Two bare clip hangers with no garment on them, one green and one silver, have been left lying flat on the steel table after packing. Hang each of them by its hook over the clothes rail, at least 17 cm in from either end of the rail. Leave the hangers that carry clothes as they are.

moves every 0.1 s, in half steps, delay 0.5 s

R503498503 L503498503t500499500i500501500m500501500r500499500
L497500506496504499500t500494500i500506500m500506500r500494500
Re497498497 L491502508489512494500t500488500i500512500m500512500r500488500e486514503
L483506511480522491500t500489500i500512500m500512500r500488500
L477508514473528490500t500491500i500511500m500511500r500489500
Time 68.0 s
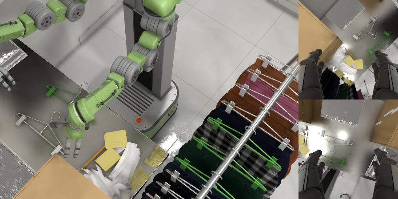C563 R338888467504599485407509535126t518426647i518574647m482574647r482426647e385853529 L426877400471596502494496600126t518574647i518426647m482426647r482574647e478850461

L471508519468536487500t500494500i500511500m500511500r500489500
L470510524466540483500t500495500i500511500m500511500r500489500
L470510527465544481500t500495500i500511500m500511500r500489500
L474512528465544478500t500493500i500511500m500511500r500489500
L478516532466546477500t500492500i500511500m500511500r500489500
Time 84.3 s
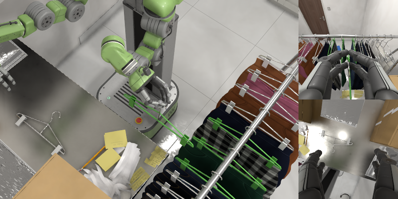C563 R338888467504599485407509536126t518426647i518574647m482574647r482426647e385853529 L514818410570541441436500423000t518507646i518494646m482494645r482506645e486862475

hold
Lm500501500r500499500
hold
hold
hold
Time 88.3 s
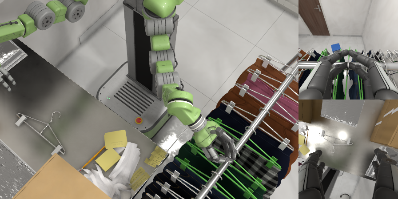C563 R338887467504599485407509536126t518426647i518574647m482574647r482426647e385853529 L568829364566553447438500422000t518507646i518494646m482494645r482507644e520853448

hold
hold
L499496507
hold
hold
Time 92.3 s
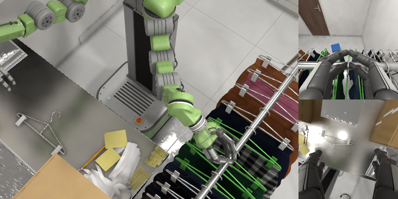C563 R338888467504599485407509536126t518426647i518574647m482574647r482426647e385853529 L568830364566553447437500422000t518507646i518494646m482494645r482507644e520855448

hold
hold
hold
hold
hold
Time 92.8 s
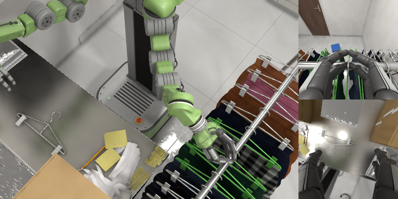C563 R338888467504599485407509536126t518426647i518574647m482574647r482426647e385853529 L568830364566553447437500422000t518507646i518494646m482494645r482507644e520855448

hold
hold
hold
L499496504t500501499i500500499m500497500r500503501
Lt500513501i500487501m500485502r500515503
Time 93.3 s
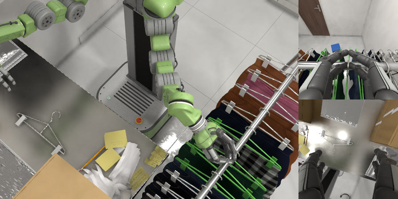C563 R338888467504599485407509536126t518426647i518574647m482574647r482426647e385853529 L568830364566553447437500422000t518507646i518494646m482494645r482507644e520855448

Lt500524501i500475501m500473502r500526503
Lt500524500i500474500m500474501r500525501
hold
Li500492499m500493499r500507499
Lt500501500
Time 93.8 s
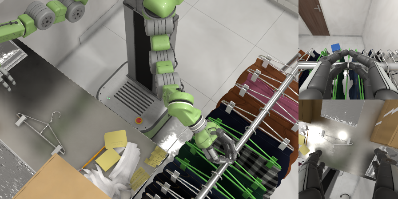C563 R338888467504599485407509536126t518426647i518574647m482574647r482426647e385853529 L568830364566553447438500422003t518510646i518492646m482490646r482511646e520855448

Lr500499500
Lm500501500r500499500
L497496506
L489494514i500501500
L474494525m500501500
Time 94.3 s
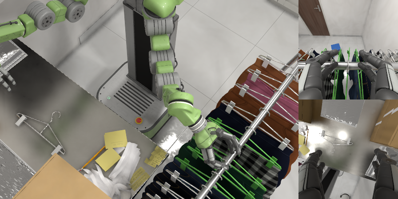C563 R338888467504599485407509536126t518426647i518574647m482574647r482426647e385853529 L568830364566553447437500422051t518534646i518466646m482465647r482535647e520855448

L457492536m500501500r500499500
L441490546
L429498550497502503500
L415512547496506507500
L406526544493508510500
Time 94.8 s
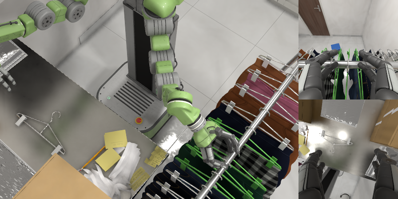C563 R338888467504599485407509536126t518426647i518574647m482574647r482426647e385853529 L566830366566553447437500422051t518533646i518467646m482466647r482534647e519855449

L403534544491508511500
L405540546491510514500
L403542547491510514500
L405546546493510515500
L408550546493512515500
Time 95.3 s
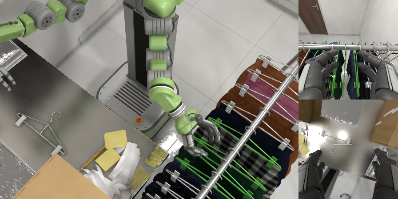C563 R338888467504599485407509536126t518426647i518574647m482574647r482426647e385853529 L549831376563553443435496424050t518533646i518467646m482467647r482533647e511860454

L410556543493512515500
L413560543493512515500
L416564543494510517500
L417566544496512516500
L420570544497512517500
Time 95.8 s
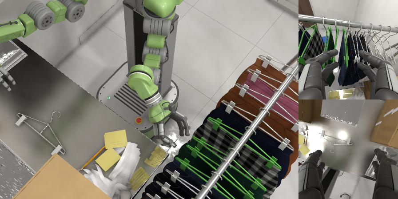C563 R338888467504599485407509536126t518426647i518574647m482574647r482426647e385853529 L524842387551554434430482431050t518533646i518467646m482467647r482533647e501873465

L422572543497512517500
L425574543497512517500
L426574544498512518500
L427574546500512517500
L429574547501512518500
